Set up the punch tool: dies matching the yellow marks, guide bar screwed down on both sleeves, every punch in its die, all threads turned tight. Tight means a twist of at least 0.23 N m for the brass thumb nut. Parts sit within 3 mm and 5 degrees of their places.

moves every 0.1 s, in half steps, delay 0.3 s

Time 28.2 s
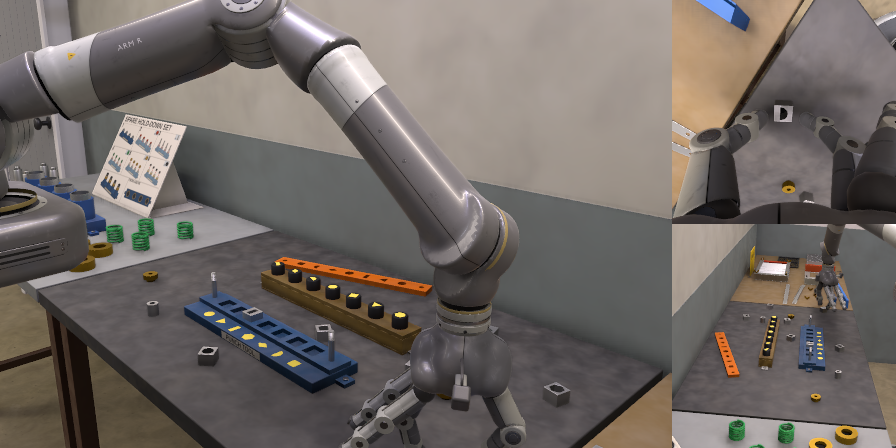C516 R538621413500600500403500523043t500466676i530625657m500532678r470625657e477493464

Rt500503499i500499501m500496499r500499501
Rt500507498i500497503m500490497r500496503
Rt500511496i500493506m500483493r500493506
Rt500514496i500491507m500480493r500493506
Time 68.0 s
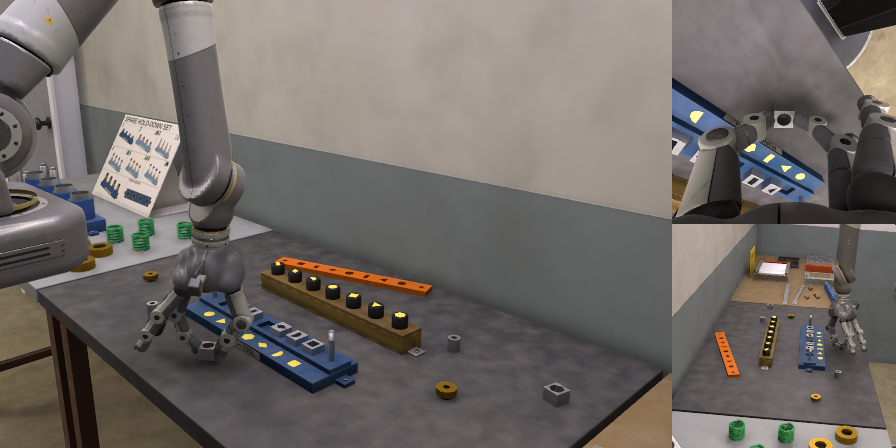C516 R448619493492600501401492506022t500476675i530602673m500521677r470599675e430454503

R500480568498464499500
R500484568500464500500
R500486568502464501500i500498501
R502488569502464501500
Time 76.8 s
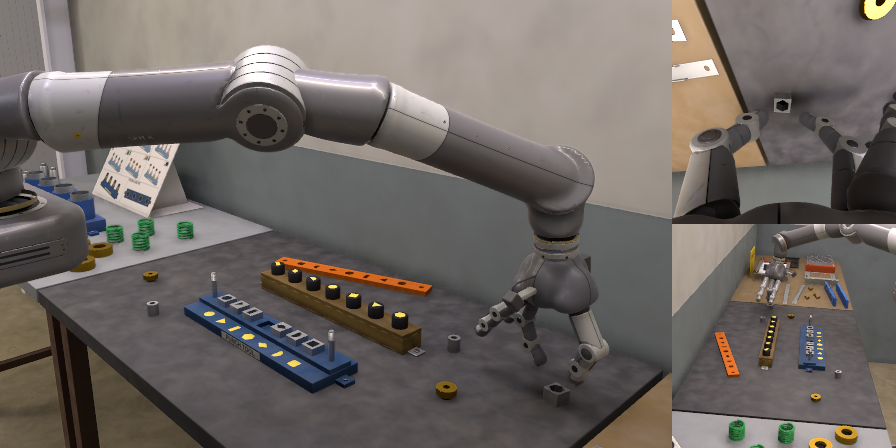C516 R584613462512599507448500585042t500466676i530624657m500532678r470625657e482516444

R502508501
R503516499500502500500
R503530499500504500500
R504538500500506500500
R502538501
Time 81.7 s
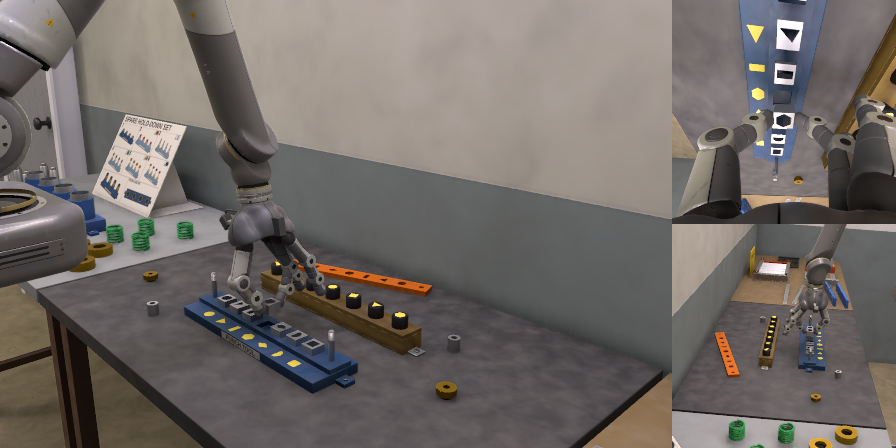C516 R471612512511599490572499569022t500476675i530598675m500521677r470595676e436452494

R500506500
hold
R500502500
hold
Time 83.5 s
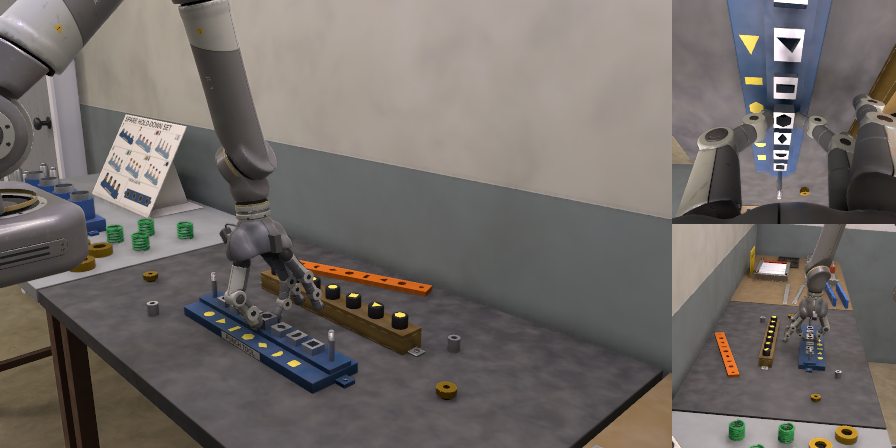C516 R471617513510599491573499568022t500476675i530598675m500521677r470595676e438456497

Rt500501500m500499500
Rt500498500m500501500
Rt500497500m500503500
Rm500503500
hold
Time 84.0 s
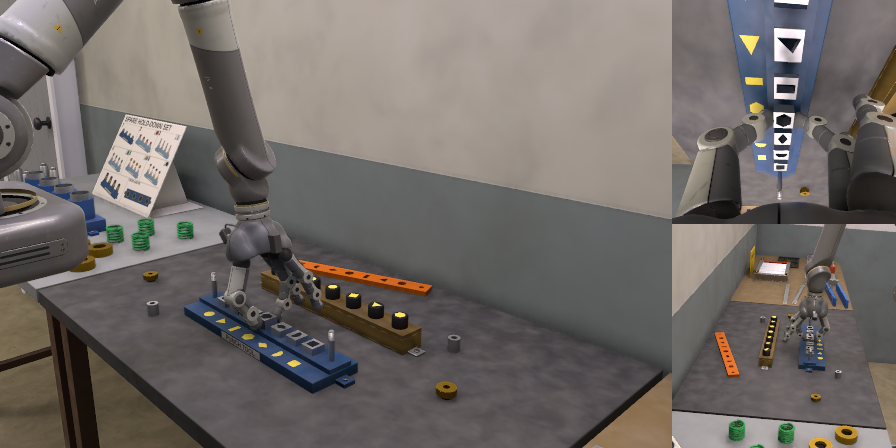C516 R470617512510599491573499568025t500475676i530598675m500522677r470595676e438455497

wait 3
Rm500502500
hold
hold
R500494500
R497484501500498500500
R486464507502496501500t500499500i500511494r500512494
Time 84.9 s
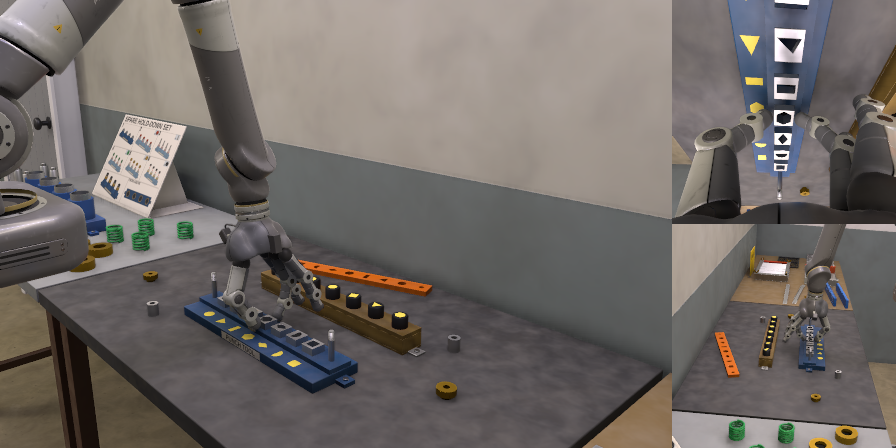C516 R470617512510599491573499568030t500472676i530598675m500525677r470595676e438456497

R468450514504494502500t500495500i500518488m500505501r500517491
R443452525503490503500t500494500i500519487r500517490
R421464535502488505500i500516488m500505501r500516489
R411478542502490505500i500511491r500514489
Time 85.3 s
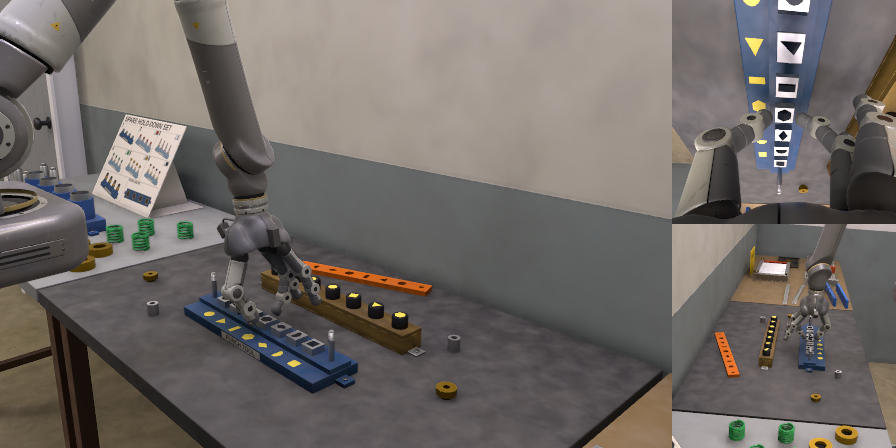C516 R468611514510599492572498569031t500472676i530603673m500526677r470600674e433450492

R409486543502490505500
R407492542502488505500i500504497r500506495
R407494542502488505500r500503497
R407494542504488506500e474494510
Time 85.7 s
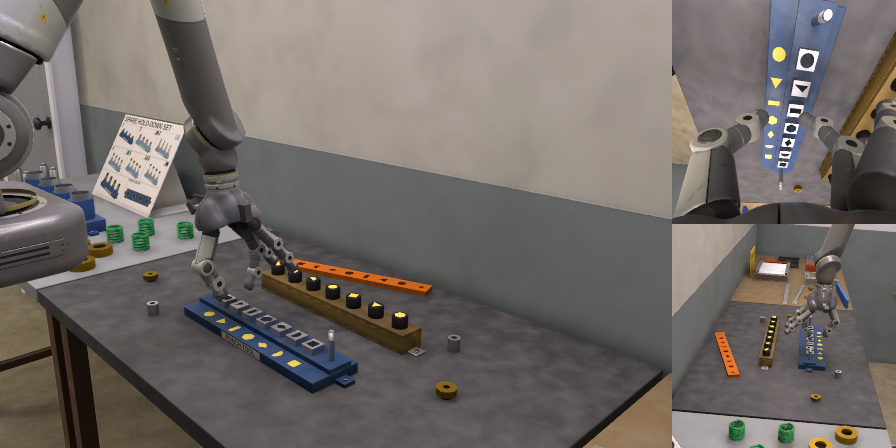C516 R451604522508600495566499575041t500467676i530622659m500531678r470620661e423444492

R407498542504488506500r500501499e479498513
R410508541502490505500
R414522541501490507500
R432542531502490505500
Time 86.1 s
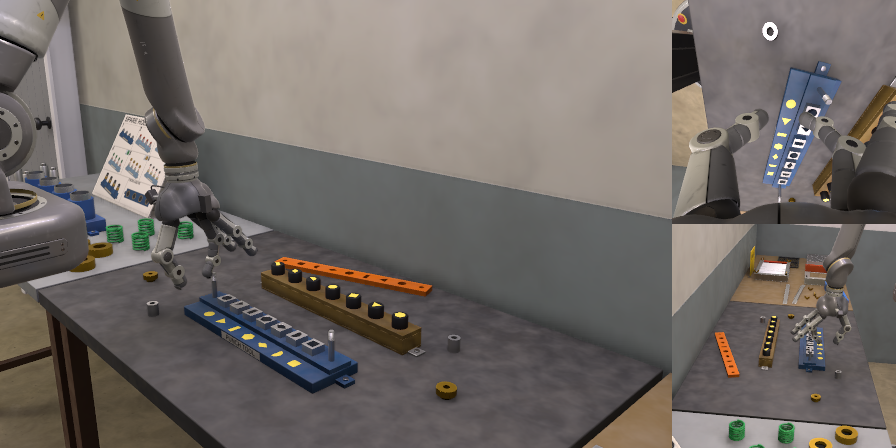C516 R430603531505600497559499581042t500466676i530625657m500531678r470624657e416443496

R454554519502490505500
R476546509
R494530504503498503500
R500516500
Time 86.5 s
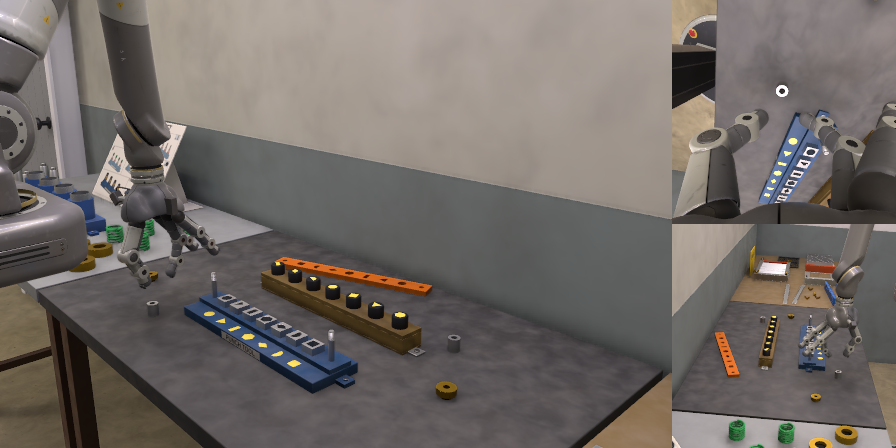C516 R412611539501600499551501586042t500466676i530625657m500531678r470625657e412449507

R501508498
R500502500
hold
hold
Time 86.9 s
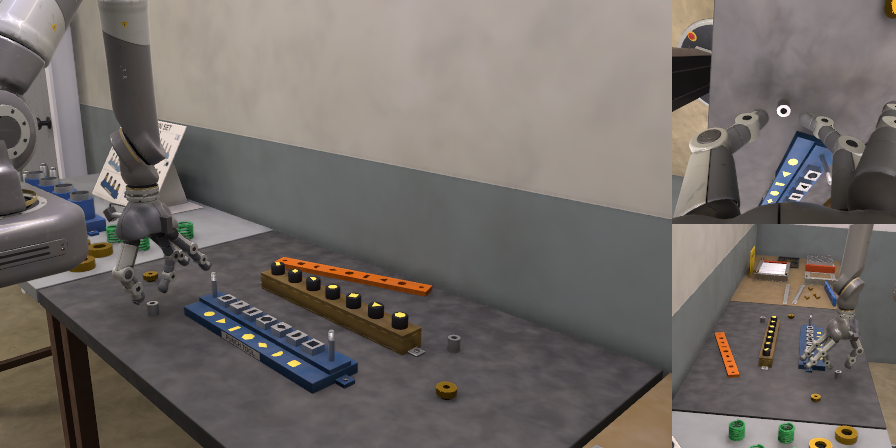C516 R411616539500600500551500586042t500466676i530625657m500531678r470625657e412452512

hold
R502508501
R500516500501498498500
R500528500
R498534499t500504500m500496500
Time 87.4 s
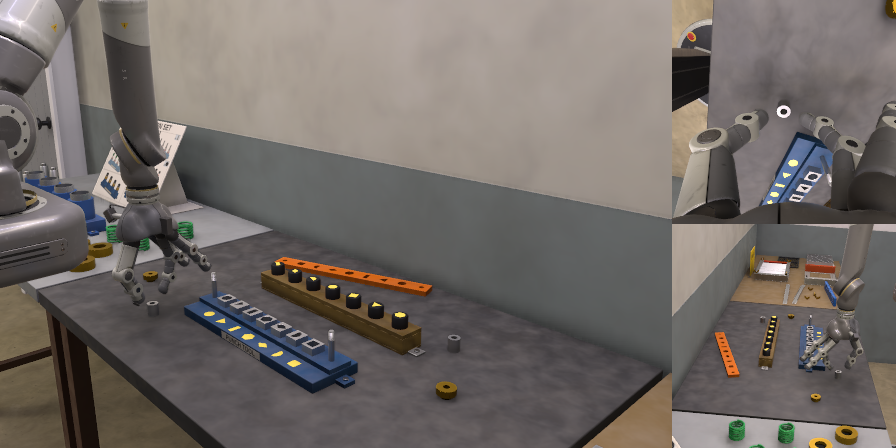C516 R411616539500600500551500586042t500466676i530625657m500531678r470625657e412452512

R500526500t500511500m500488500
R502514501t500511500m500488500
Rt500511500m500489500
Rt500502500m500496499r500499501
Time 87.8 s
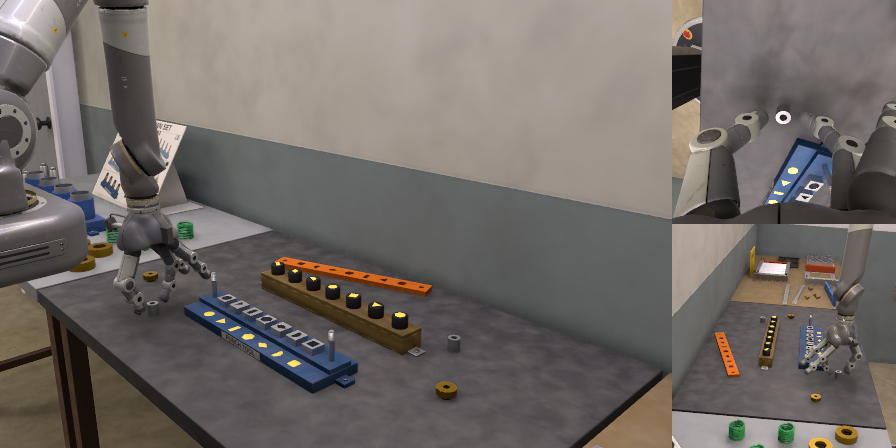C516 R411622540500600500550500587039t500468676i530625657m500530678r470625657e410457518

Rt500505499i500497503m500492497r500496504
Rt500507497i500492506m500488495r500493506
Ri500492507m500489496r500493506
Rt500507498i500492506r500492506
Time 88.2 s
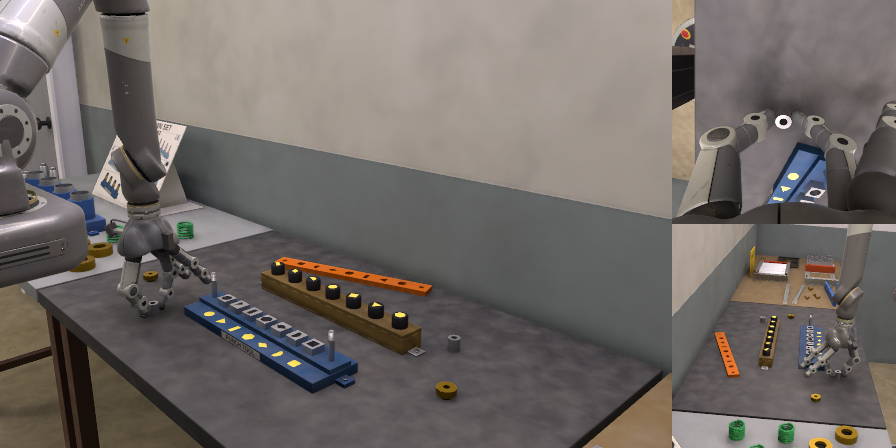C516 R411623540501600500550500587019t500477676i530625657m500519678r470624657e410457519

Ri500492506r500492506
Ri500492506r500492506
Ri500492505r500492505
R501498498i500492505r500492505
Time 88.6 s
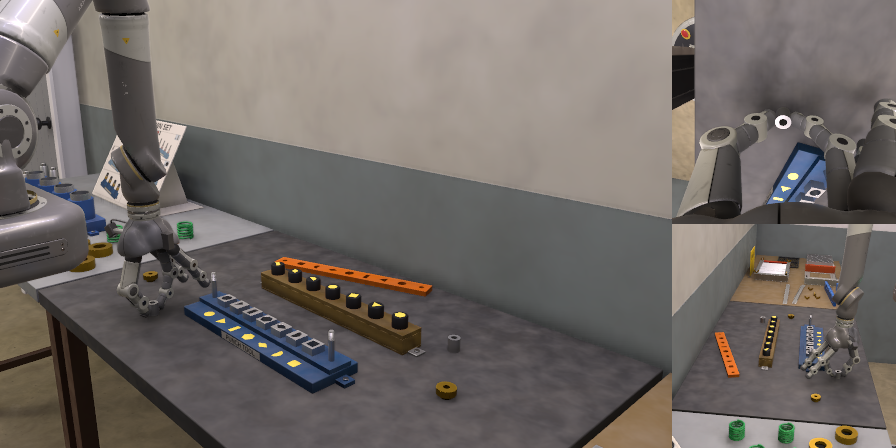C516 R411623540501600500550500587016t500478675i530616665m500517677r470616664e410457519

R501492498r500492505
R506480501500502500500i500494504r500492505
R516468503500506500500i500494503r500492504
R537456505500512500500
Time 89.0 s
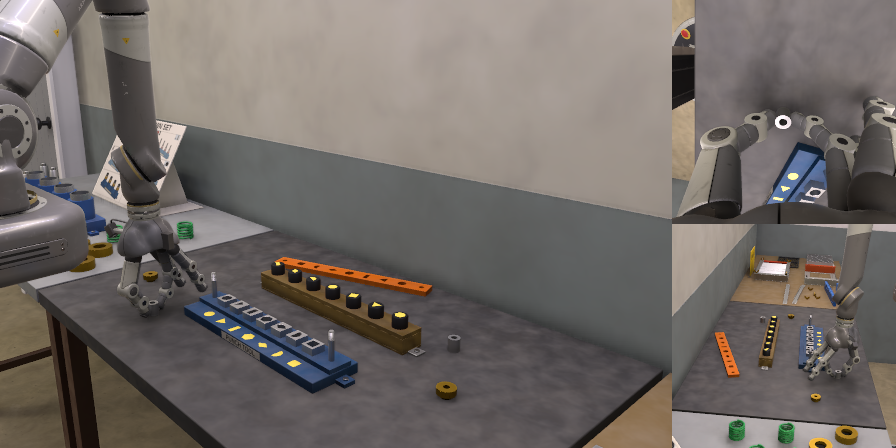C516 R411623539501600500550500587016t500478675i530606671m500517677r470606670e410457518

R558448508501516498500i500499500
R571444512503518499500i500498501r500497501
R575446514503520499500i500497501r500497501
R575450514501520498500
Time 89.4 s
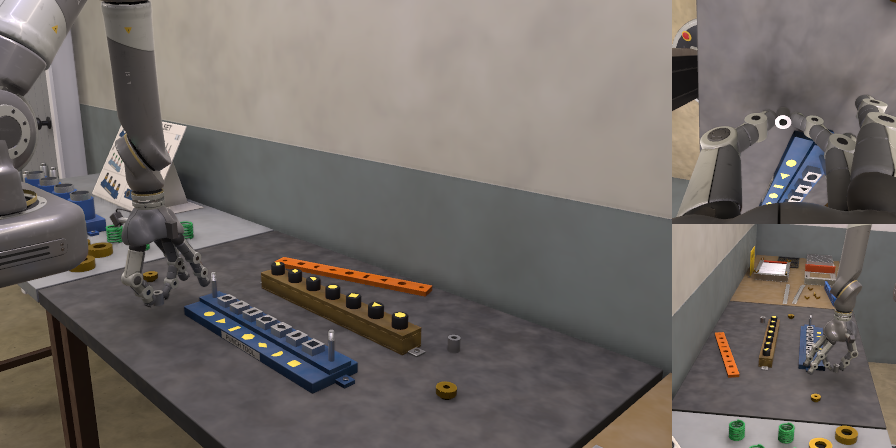C516 R417615541501600500555499583016t500478675i530599675m500517677r470598675e416451508

R571456512500518500500
R558470513500512500500i500498501
R542484508501508498500
R522498505
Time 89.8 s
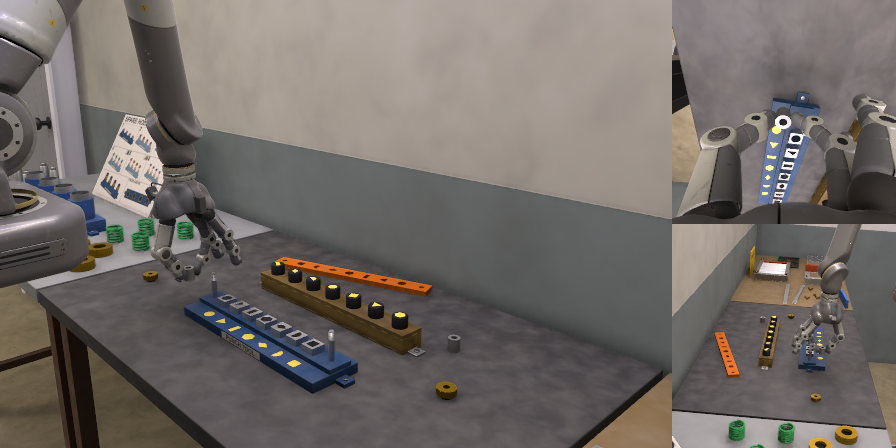C516 R433603543502600502567497574016t500478675i530596676m500517677r470595676e422446497

R508506501500502500500
R503510499
R500508500
hold
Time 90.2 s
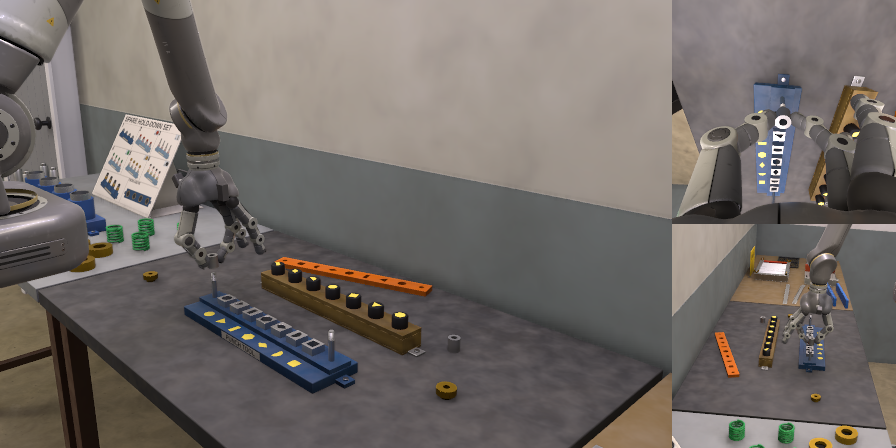C516 R441601545503600502571497571016t500478675i530595676m500517677r470594676e424447496

R500502500
hold
hold
hold
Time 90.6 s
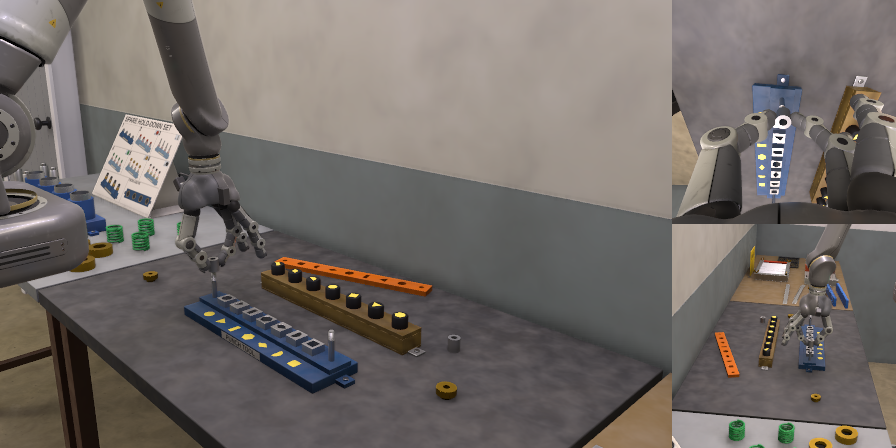C516 R441602545502600502571497570016t500478675i530595676m500517677r470594676e425447497

hold
hold
R498500499497500501500
R498502499
R500504500498498499500
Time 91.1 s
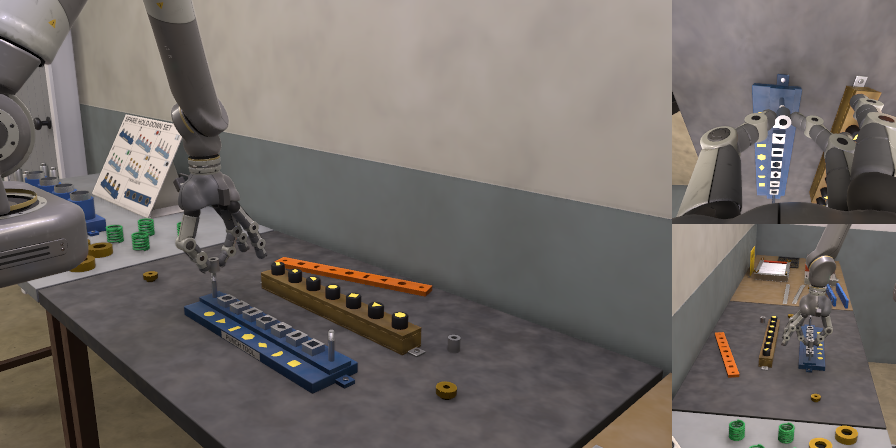C516 R441602545503600502571497570016t500478675i530595676m500517677r470594676e425447497

R500504500
R498506499
R500506500
R500508500
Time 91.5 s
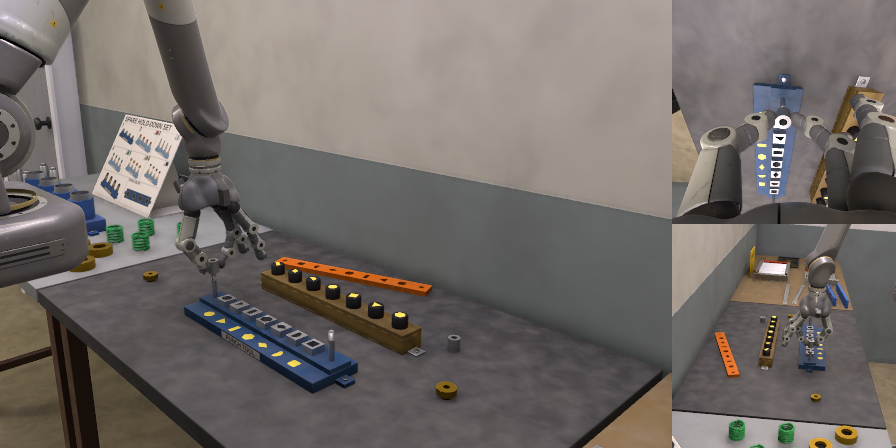C516 R441603545503600500571498571016t500478675i530595676m500517677r470594676e425448498

R500506500
R500504500t500507497m500491497
R500502500
hold
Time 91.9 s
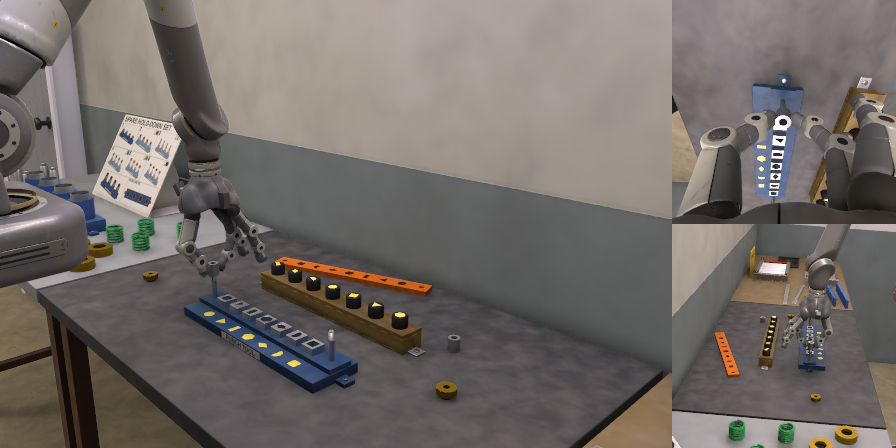C516 R441605545503600500571498571016t500478675i530595676m500517677r470594676e425449499

hold
R499504497
R501510498
R500520500
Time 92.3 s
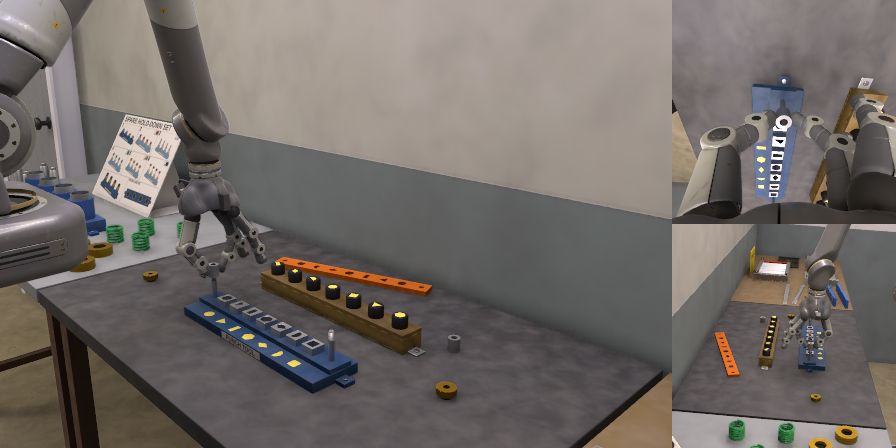C516 R441605545503600500571498571016t500479675i530595676m500518678r470594676e425449499

R499526502
R500528500
R500528500
R500528500
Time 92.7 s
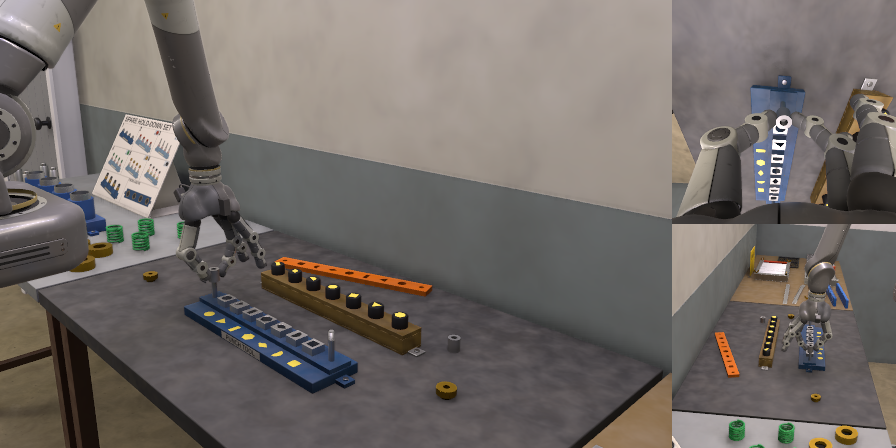C516 R441609545502600500571498571016t500479675i530595676m500518678r470594676e426452502

R500524500t500505499m500493498
R500516500t500502499m500498499
R500508500t500499500m500501500
Rt500498500m500502500
